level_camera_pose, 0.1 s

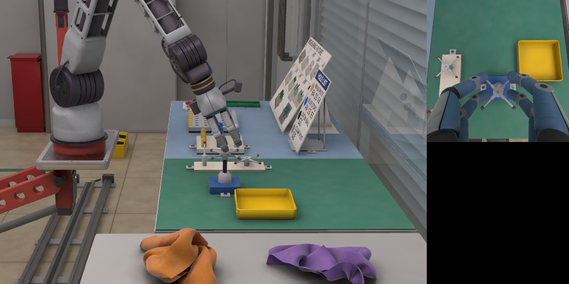R 48 523 1748, 43 90 1, 4 0 -100, 33, tips 19 -25 146, 18 24 146, -18 24 146, -18 -24 147. Camera 1534, 0 29 96, 100 -1 0
R512631687543590501504500400033t500500500i500500500m500500500r500500500

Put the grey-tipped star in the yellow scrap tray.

R512634687544590501502500400033
